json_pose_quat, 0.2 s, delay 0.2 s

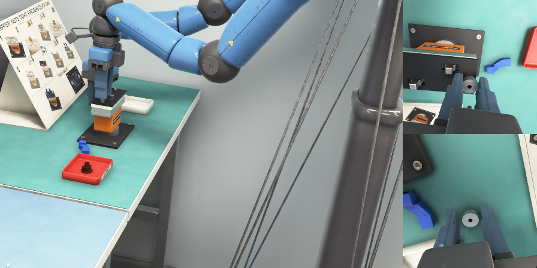R 635 -151 887, 0 0 -100, 99 -14 0, 32. L 559 54 1001, 0 0 -100, 10 100 0, 21. Base. Camera 120 1462 1541, 11 -91 -39, -98 -17 12
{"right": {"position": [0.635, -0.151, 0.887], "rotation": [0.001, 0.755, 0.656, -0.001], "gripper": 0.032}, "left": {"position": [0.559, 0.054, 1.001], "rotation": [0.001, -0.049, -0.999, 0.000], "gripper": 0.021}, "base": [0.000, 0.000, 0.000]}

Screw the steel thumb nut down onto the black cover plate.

{"left": {"rotation": [0.001, -0.020, -1.000, 0.000], "gripper": 0.036}}
